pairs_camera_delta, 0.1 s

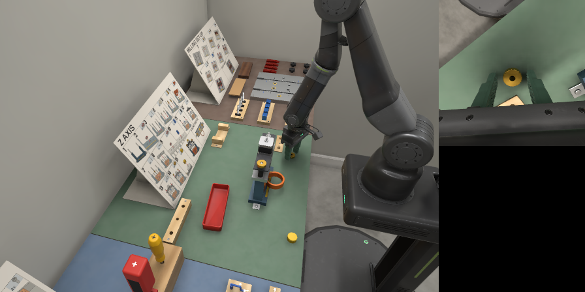R 278 28 1136, 3 74 67, -71 48 -51, 44. Base. Camera 811, -2 -74 -67

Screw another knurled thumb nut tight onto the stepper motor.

position x=+0 y=+3 z=+2 rotation rx=+0.0 ry=+0.0 rz=+0.1 | base forward=+0 left=+0 turn_left=+0.0
